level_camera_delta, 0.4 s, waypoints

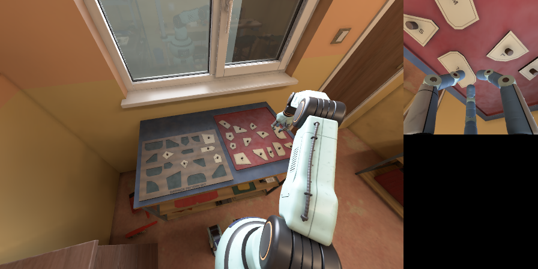R 520 693 607, 7 99 11, -64 -4 77, 26, tips 0 -21 146, 18 11 146, -18 11 146. Base. Head -13 52. Camera 754, 0 78 62, 100 0 0

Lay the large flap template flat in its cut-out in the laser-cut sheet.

R530507509501509499501t500499500i500500500m500500500 B500500500 E500499
